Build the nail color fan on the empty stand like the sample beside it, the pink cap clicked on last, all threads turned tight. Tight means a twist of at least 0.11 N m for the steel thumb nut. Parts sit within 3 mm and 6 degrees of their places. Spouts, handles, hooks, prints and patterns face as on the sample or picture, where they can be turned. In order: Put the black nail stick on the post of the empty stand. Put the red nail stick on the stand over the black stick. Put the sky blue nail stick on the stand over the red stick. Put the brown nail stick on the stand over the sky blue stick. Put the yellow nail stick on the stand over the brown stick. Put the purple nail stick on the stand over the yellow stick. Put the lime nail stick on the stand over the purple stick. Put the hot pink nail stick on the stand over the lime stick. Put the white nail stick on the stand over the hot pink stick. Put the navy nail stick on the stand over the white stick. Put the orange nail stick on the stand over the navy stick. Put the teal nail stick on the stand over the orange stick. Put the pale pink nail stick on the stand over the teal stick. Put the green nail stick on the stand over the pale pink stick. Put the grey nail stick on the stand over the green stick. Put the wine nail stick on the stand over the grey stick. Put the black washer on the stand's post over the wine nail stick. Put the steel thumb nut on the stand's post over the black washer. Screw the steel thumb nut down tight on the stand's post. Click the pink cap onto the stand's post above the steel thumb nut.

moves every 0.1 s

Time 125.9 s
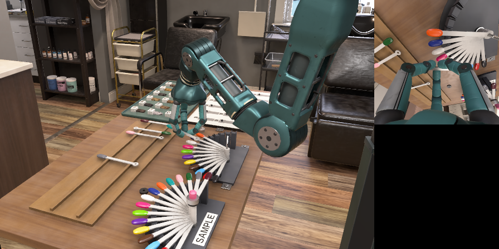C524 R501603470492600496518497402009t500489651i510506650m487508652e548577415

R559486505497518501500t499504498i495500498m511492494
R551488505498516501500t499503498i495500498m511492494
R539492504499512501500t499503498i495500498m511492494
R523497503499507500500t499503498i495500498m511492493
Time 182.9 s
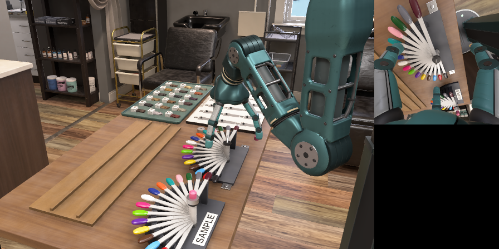C524 R526599460500600500534500406142t500423653i570540653m431540653e564578399

R499490504t500511500i491495500m510494500
R497487510500501500500t500506499i491495499m509495499
R494490519500502500500t500505500i491495500m509495500
R491498529500503500500t500504500i491495500m509495500
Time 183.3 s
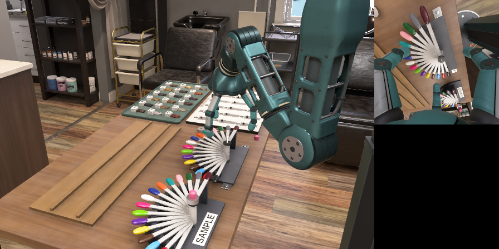C524 R524595465500600500532500405116t500433652i557533653m443533653e559579405

R490504535500503500500t500505500i490494500m510494500
R490505537500504500500t500507500i490494500m510494500
R489506536500504500500t500508500i490494500m510494500
R489508536501504500500t500508500i490494500m510494500
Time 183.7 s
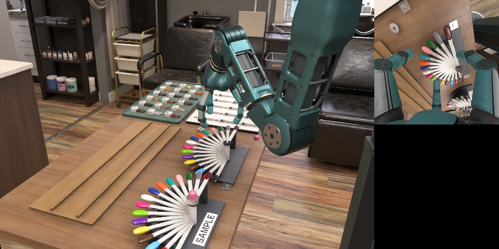C524 R520597481500600500527500404092t500441652i545526653m455526653e552578416

R490509535501503500500t500508500i490494500m510494500
R490509535501503500500t500508500i490494500m510494500
R490510535501503501500t500508500i489494500m511494500
R490511535501504501500t500511500i489494500m511494500
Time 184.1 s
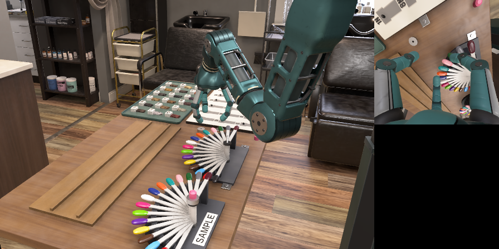C524 R515601496500600500522500403066t500452652i533519653m467519653e547575426

R490512535500504500500t500512500i489494500m511494500
R490513535500503500500t500512500i494496500m505497500
R491516531501503500500t500512500i495497500m505497500
R492520525t500512500i496498500m504498500
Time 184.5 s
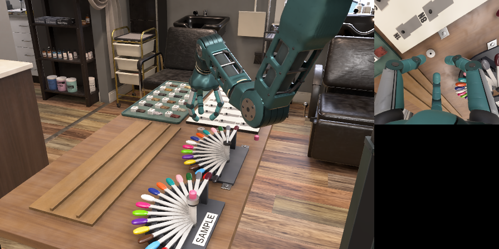C524 R511608510500600500518499402042t500467652i524514653m476514653e543571436

R494521516501502500500t500502499i495497498m505497498
R498518507t500508497i486492494m514492494
R500514501t500504500i499500500m501500500
R500509499t500506499i495497498m505497498
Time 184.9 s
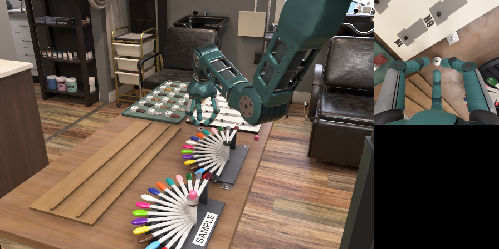C524 R510615513500600500516500401026t500475651i517510651m483510651e542570438

R500504499t500498502i506504503m494504503
R500502500t500499501
hold
hold
hold
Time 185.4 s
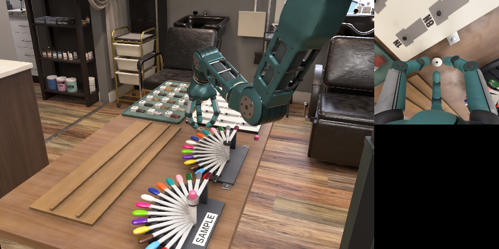C524 R510616513500600500516500401033t500474652i521512653m479512653e542570437

R500503500
R500508500
R500510500
R500509500
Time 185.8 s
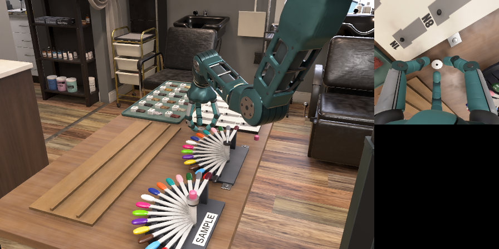C524 R510619513500600500516500401034t500474652i521512653m478512653e542571437

R500506500
R500503499
R500501500
hold
hold
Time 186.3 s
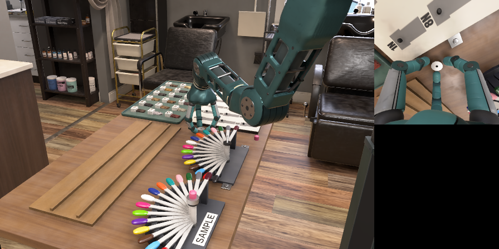C524 R510620513500600500516500401034t500474652i521512653m478512653e543571437

Rt500505500i495497500m505497500
hold
Rt500505500i495497500m505497500
Rt500505500i495497500m505497500
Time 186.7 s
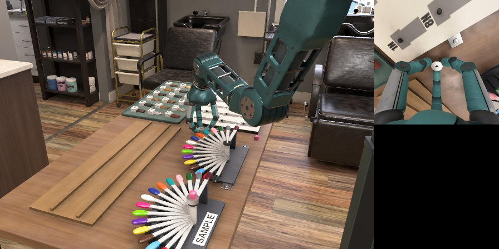C524 R510620513500600500516500401023t500480652i517510653m483510653e543571437

Rt500505500i497499500m502499500
Rt500501500i497498499m503498499
Rt500504498i493496496m507496496
Rt500507496i489494494m511494494
Rt500508495i488493493m512493493
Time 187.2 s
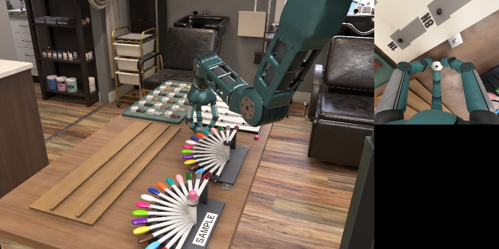C524 R510620513500600500516500401020t500481652i516509653m484509653e543571437

Rt500508496
Rm511494494
Rt500507497i489494494
hold
R500497500
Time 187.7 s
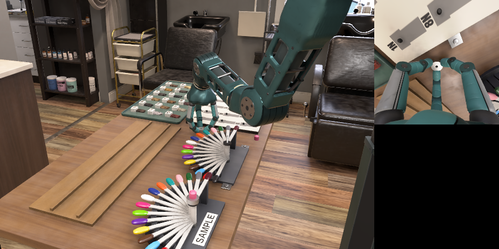C524 R510620513500600500516500401020t500482652i516509652m484509652e543571437

R500491500
R501480496
R503470488500501500500
R507465475500502500500
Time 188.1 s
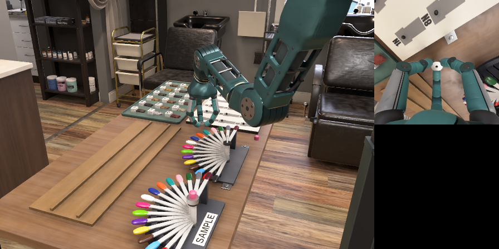C524 R511613511500600500516500401020t500482652i516509652m484509652e543571436

R511465461500504500500
R514469451499505500500
R516472447499505500500
R516476445499506500500
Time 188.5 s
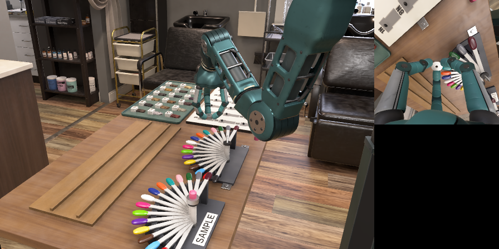C524 R516599492499600501510501400020t500482652i516509652m484509652e547575425

R517481444499506499500
R517486443499506499500
R516491444499506500500
R514499453499505500500
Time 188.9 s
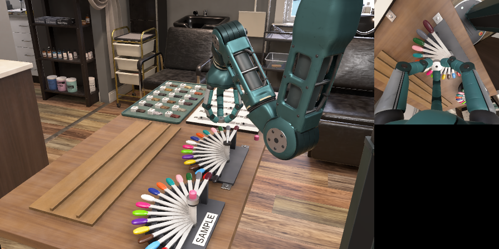C524 R523592469499600501501501400020t500482652i516509652m484509652e554578411

R510507469499503499500
R505511484
R501511495
R500508500499500500500
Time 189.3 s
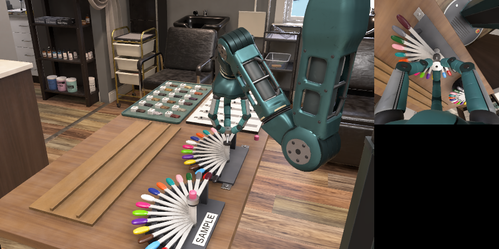C524 R526596460500600501498501400020t500482652i516509652m484509652e560579403

hold
hold
hold
R500503499
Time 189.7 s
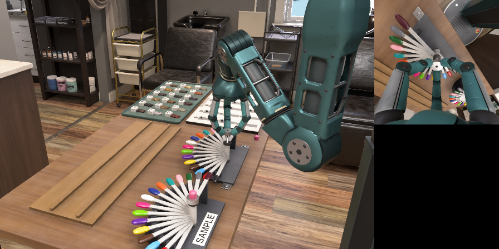C524 R526597460500600500498500400020t500482652i516509652m484509652e561579403

R499507500
R499506499
R500503499
R501501499
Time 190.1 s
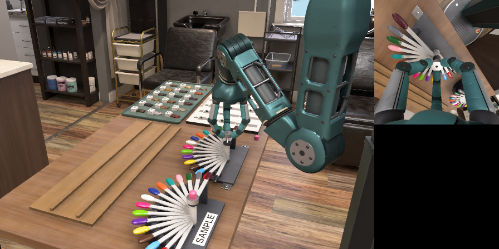C524 R526599460500600500498500400020t500482652i516509652m484509652e562579402

hold
R501501500
R500501501
R500501500
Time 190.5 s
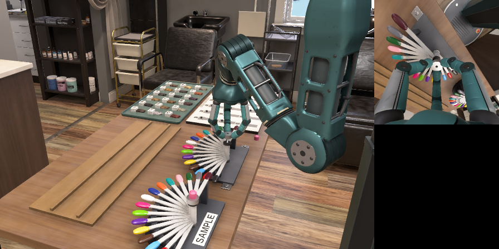C524 R526599460500600500498500400020t500482652i516509652m484509652e562579401

R499501500
hold
hold
hold
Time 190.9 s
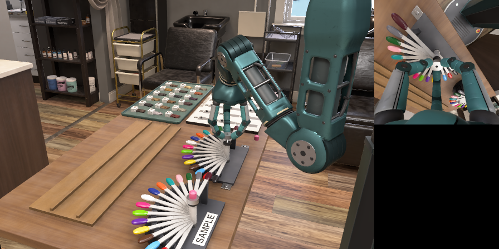C524 R526600460500600500498500400020t500482652i516509652m484509652e562579401

R500503499
R500506499
R500507500
R500506500
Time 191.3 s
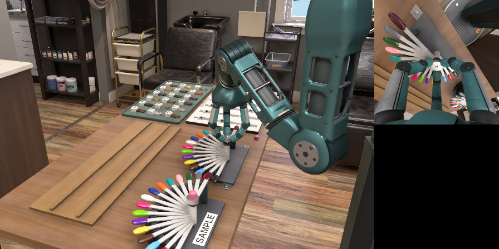C524 R526602460500600500498500400020t500481652i516509652m484509652e563578400

R500504500
R500502499
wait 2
R500500500
hold
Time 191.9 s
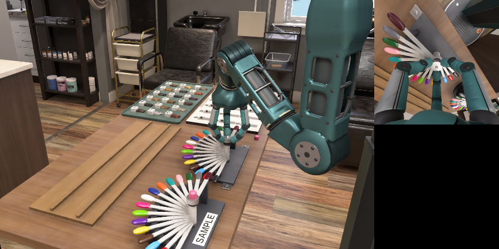C524 R526602460500600500498500400020t500481652i515509652m484509652e563578400

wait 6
Rt500505498i492496497m508495497
Rt500502499i498499499m502499499
Rt500499500i501500500m499500500
Rt500499500i501501500m499501500
Rt500498500i501501500m499501500
Rt500497500i502501500m498501500
Rt500495500i505503500m495503500
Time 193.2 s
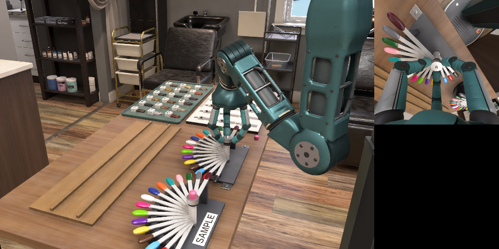C524 R526602460500600500498500400026t500478652i518511652m482511652e563578400

hold
hold
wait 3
Rt500499501
R500503499
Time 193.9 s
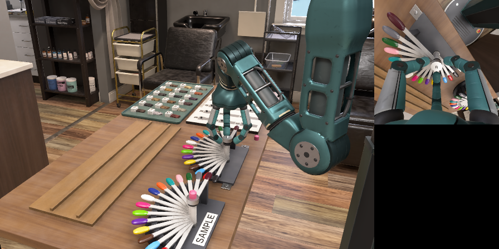C524 R526602460500600500498500400035t500474652i522513653m477513652e563578400

R498505497
R493503488
R491501482
R499500490
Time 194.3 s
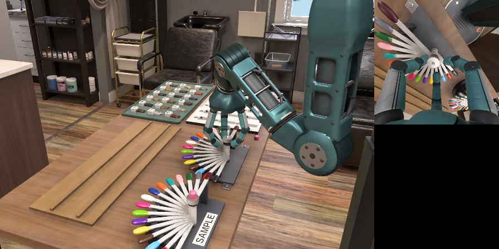C524 R524604457500600501498501400038t500469654i522513653m477513652e565578399

R509501499t500505498
R515501498t500508498
R517500495t500508497
R518500503t500509497
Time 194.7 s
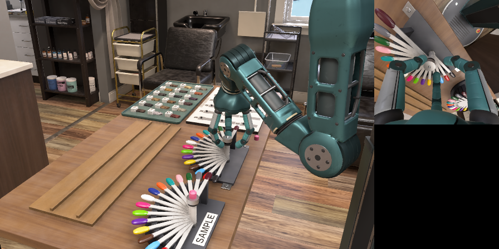C524 R528604456500600501498501400039t500468654i522513653m477513652e568578396

R514500513t500510497
R501500516
R491500513t500499501
R492500517t500497501
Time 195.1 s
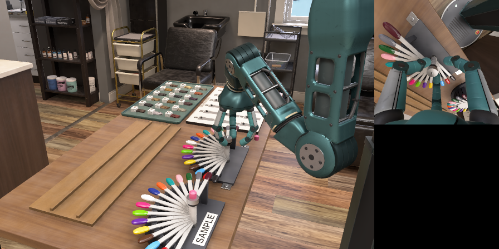C524 R530604460500600500499500400036t500477651i522513653m474515653e564578398

R495500518t500497501m504498499
R488500513m506497498
R481500504t500499500m508496498
R486500492m503498499
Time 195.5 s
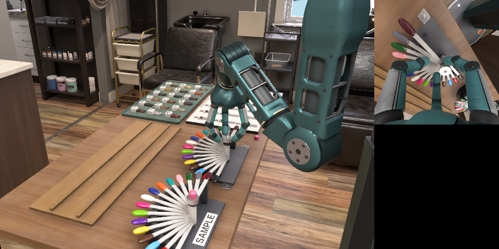C524 R525604466500600500498500400035t500474652i523513653m478513652e560579403

R493499485m500500501
R490500485m499501500
R487500488i495497498
R495500484i494496498
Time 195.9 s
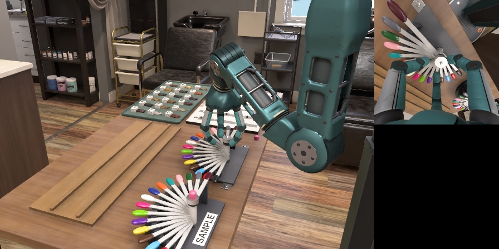C524 R521604460501600500498500400039t500474652i527516654m478513652e562579402

R506500482i493496497
R514500490i497498499
R516500500i500500501
R518500498i501501501
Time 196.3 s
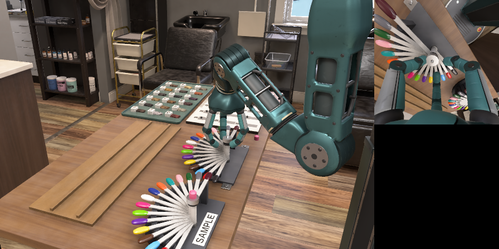C524 R524604457500600501499501400038t500469653i522512652m478513652e566578398

R519500495t500506499
R519501503t500508498
R514500513t500510498
R501500516t500505499
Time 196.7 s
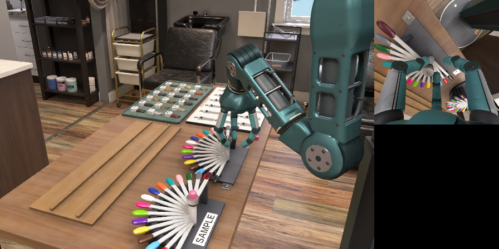C524 R531604458500600500498500400034t500475652i522513652m477513652e567578395

R491500514t500499500
R492500517
R495500518
R488500512m506496499
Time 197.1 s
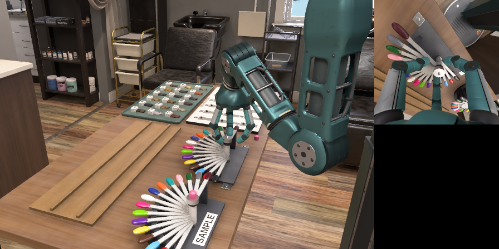C524 R528604464500600500498500400039t500474652i522513652m472516654e562578400

R481500503m508496498
R485500492m504498499
R493499486m501500500
R490500485m499501500
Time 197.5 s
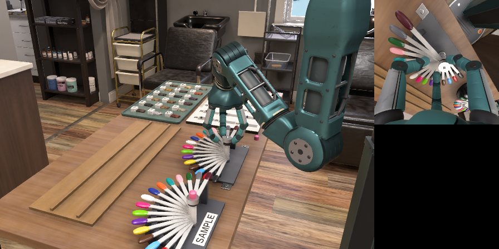C524 R524604463501600500498500400038t500474652i527516654m479512652e561579402

R487500488i495497498
R495500484i493496498m499501500
R506500482
R514500491i497498499
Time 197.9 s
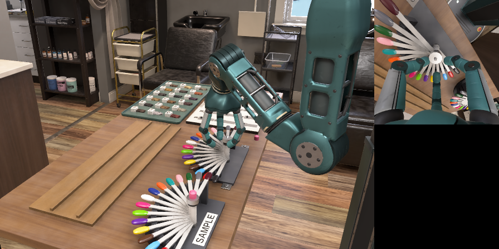C524 R522604456500600500498500400035t500474652i522513652m478513652e565578400

R516500500i501500500
R518501498
R518500495t500506499
R518500503t500508498
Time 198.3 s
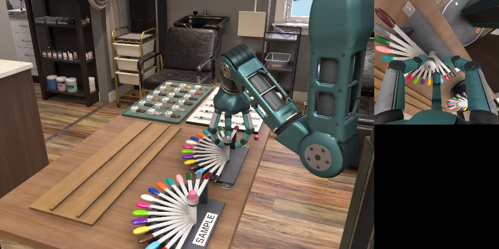C524 R528604456500600501498501400039t500468654i522513652m477513652e567578396

R514500513t500509497
R502500515t500505498
R491500513t500499500
R492500516
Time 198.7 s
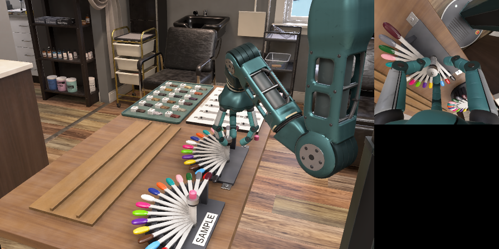C524 R530604460500600500499500400037t500476651i522513652m474515653e565578398

R495500518t500498501m504498499
R488500513m506496499
R481500504m508496498
R485500493m504498499
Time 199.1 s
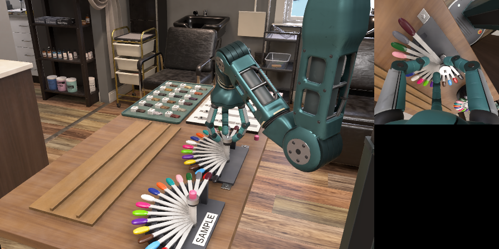C524 R525604465500600500498500400036t500474652i523513652m478513652e560579403

R493500486m500500499
R490500485m499501500
R487500487i494497499
R494500483i493496498
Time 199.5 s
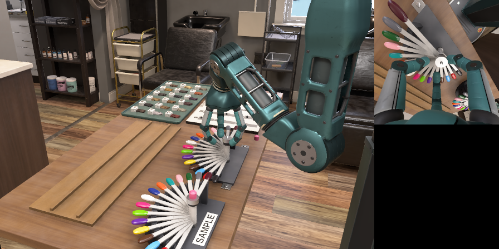C524 R521604460501600500498500400039t500474652i528516654m478513652e562579402

R506500481i492495498
R514500491i497498499
R517500501i501500500
R519501498
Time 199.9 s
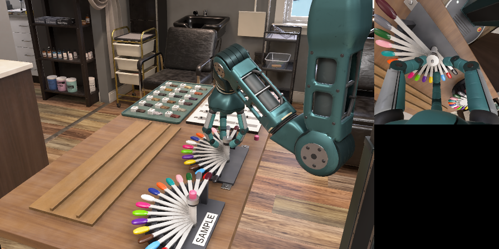C524 R524604457500600501499501400037t500469654i521512652m478513652e566578398

R516500494t500505499
R505500503t500508498
R494500513t500510497
R492500513t500508497
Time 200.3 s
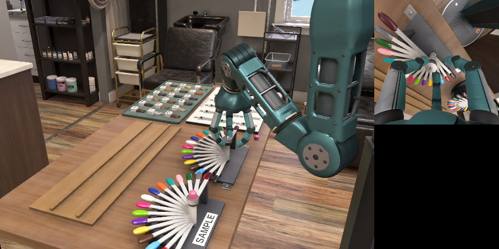C524 R528604458500600500498500400036t500472653i522513652m478513652e565578398

Rt500505498
Rt500499500
Rt500497501
R501500499
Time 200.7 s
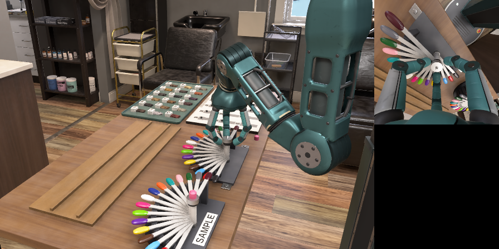C524 R526604460500600500498500400034t500476651i522513652m478513652e564578399

Rt500498501
R507500500
R518500500
R515500502
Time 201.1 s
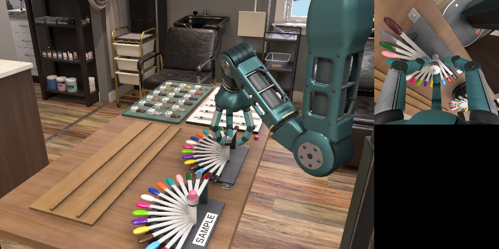C524 R529604460500600500498500400036t500474652i522513652m476514653e565578397

R501500505
R494500510
R496500517m506497499
R491500516
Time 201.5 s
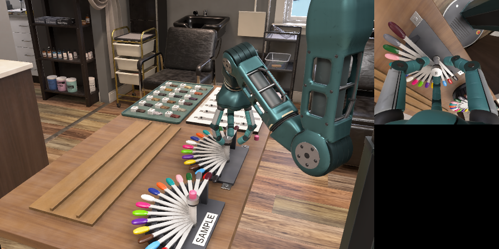C524 R529604463500600500499500400040t500474652i522513652m471517654e563578399

R481500510m509495498
R481500499m508495497
R491499489m501499499
R493500484m498501500
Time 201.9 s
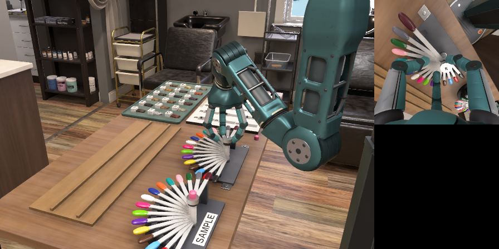C524 R524604464501600500498500400037t500474652i527516653m480512651e561579403

R487500486i495497499
R489500486i494497499m498501501
R500500482i493496498
R511500486i494496498
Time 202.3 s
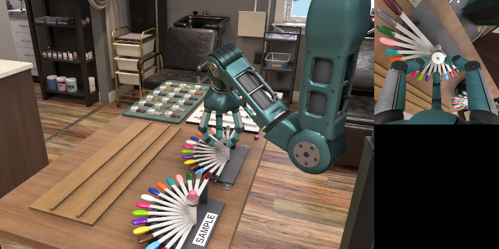C524 R521604458500600501498501400036t500474652i524514653m477513652e564578401

R516500497i499500500
R518500500
R518500494i502501501
R518500498t500507498
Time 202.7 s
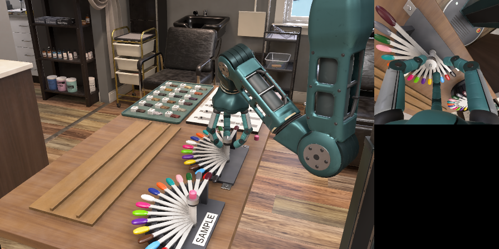C524 R527604456500600501499501400040t500467654i522512653m477513653e567578396

R517501510t500509498
R508500516t500508498
R494500514t500502500
R490500514t500499500
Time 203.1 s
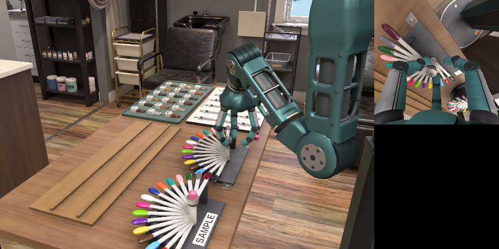C524 R530604460500600500499500400036t500476652i522513653m474515654e565578397

R495500518m504498499
R493500516t500498500m505497498
R483500508m507496498
R482500497m507496498
